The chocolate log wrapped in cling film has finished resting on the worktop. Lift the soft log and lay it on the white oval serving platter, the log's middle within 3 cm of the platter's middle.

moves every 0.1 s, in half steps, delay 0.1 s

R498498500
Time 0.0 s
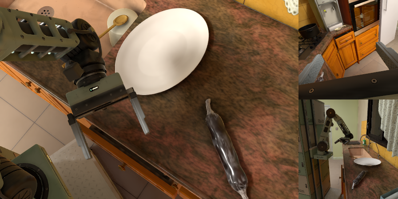C568 R474646283540518410409498460110e423569290

R502500500
R509504504502502500500
R523512509506502501500
R538518514510504502500
R555528522511506504500
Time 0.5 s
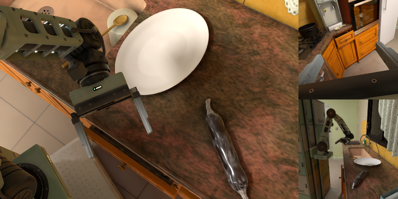C568 R476647284539519410408499460110e424569291

R572536527513506505500
R585546532517506506500
R593552536522504505487
R594556538522502505500
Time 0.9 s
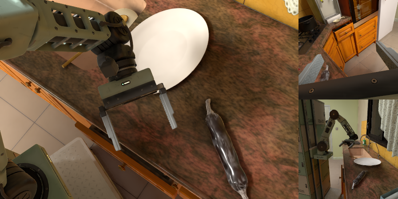C568 R489654289534528410407499464110e432573298

R594560540522500505472
R592564538522500505500
R590566537522500505462
R587570535523500505500
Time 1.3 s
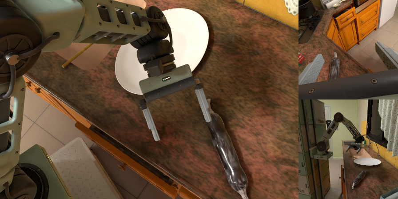C568 R508665296531542415406501466093e444581305

R583576534523500505500
R576582526522500505500
R566586518519500506500
R550580506517502508500
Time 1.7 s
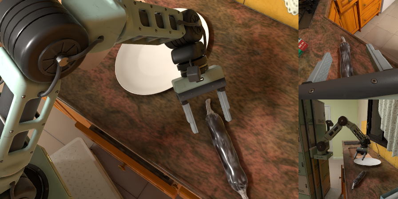C568 R525680302529555421406502467072e457591310

R533570499515504507500
R519552496509504506500
R509534496505502503500
R502518498
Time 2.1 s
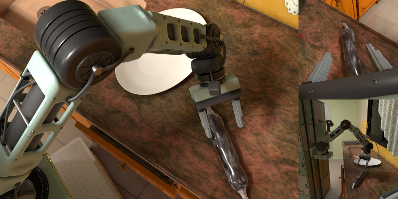C568 R533694303524563426405500470072e466599311

R498506498502500500500
hold
hold
hold
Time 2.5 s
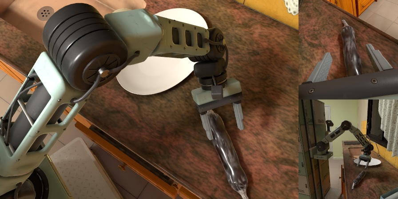C568 R533697302523564427405500470072e467601311

hold
hold
R496496499
R496494499
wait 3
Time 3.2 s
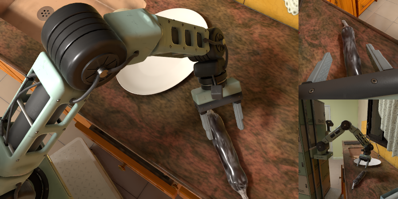C568 R533696302523564427405500470072e467600311

R498506498502500500497
R502518492
R505540485506500501500
R506556479508500502500
R507566477512500502497
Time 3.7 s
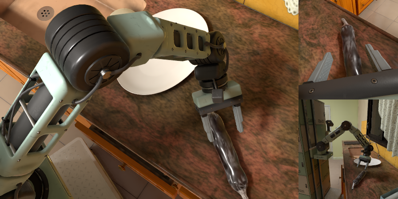C568 R534700301523565428405500470069e469602311

R507570475511500504500
R507560477508500502497
R504550480
R502532488500500500497
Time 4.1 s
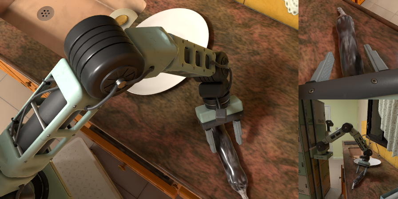C568 R536713296521570432405500470063e474607309

R502520492500500500500
R501508496500500500497
hold
R496498499500500500497
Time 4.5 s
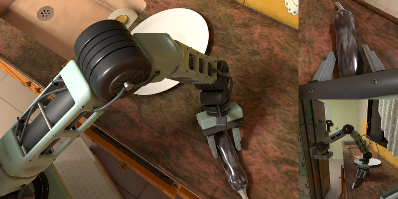C568 R536719295521571432405500470057e476610310

hold
R498498502500500500497
hold
R498498500500500500497
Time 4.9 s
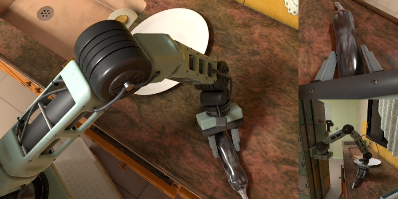C568 R536719294521571432404500470051e476611310

hold
R498496500500500498497
hold
R498498500500500500497
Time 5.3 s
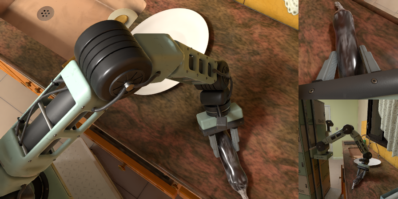C568 R536719295521571432404500470047e476611310

hold
R496498499500500500497
hold
R498496500500500500497
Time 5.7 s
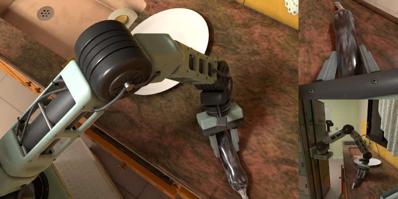C568 R536719295521571432404500470045e476611310

Re504498493
R498498500500500500497
hold
R496498499500500500497
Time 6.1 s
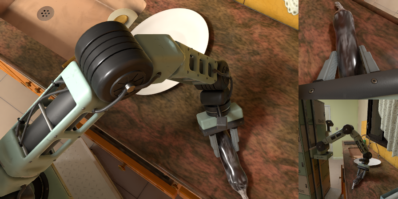C568 R536719295521571432405500470045e477610309

R498494500
R498488500500500500497
R498474502
R496458501500500498497
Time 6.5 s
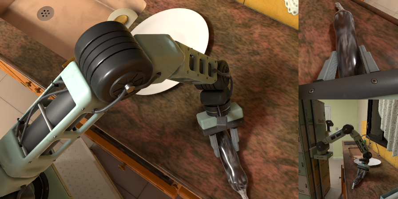C568 R536718294521571432405500470044e477610309

R495444505
R492434511
R491440514500500500497
R491456512
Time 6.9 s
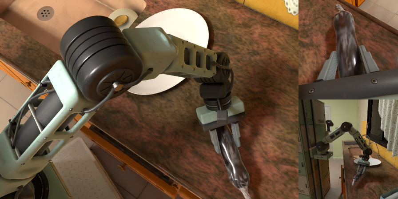C568 R535708296521571433405500470044e473604307

R494474509
hold
hold
hold
